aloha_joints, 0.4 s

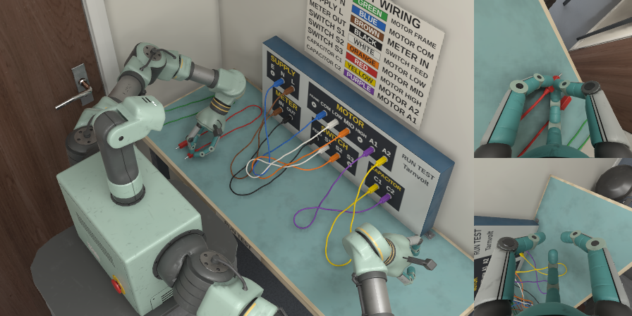R joints 59 75 -53 133 83 -95 -91, 485 -371 200, 64 -6 -77, -76 6 -64, 29, tips 0 -23 146, 20 12 146, -20 11 146. L joints 86 42 -120 72 154 -116 62, 398 356 16, -65 1 -76, -76 1 65, 5, tips 0 8 142, 11 -1 144, -11 -1 144. Torso joints 395. Base. Camera -261 -752 1411, 40 54 -75, 78 -62 -3
[1.493, 0.733, -2.095, 1.254, 2.692, -2.030, 1.085, 0.03, 0.000, 0.008, 0.142, 0.011, -0.001, 0.144, -0.011, -0.001, 0.144, 1.030, 1.314, -0.926, 2.320, 1.448, -1.660, -1.593, 0.21, 0.000, -0.023, 0.146, 0.020, 0.012, 0.146, -0.020, 0.011, 0.146, 0.395, 0.000, 0.000, 0.000]

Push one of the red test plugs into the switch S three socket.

[1.490, 0.732, -2.093, 1.252, 2.687, -2.027, 1.082, 0.18, 0.000, -0.011, 0.130, -0.024, 0.012, 0.114, 0.023, 0.012, 0.114, 1.031, 1.312, -0.926, 2.318, 1.449, -1.662, -1.593, 0.21, 0.000, -0.023, 0.146, 0.020, 0.012, 0.146, -0.019, 0.011, 0.146, 0.394, 0.000, 0.000, 0.000]
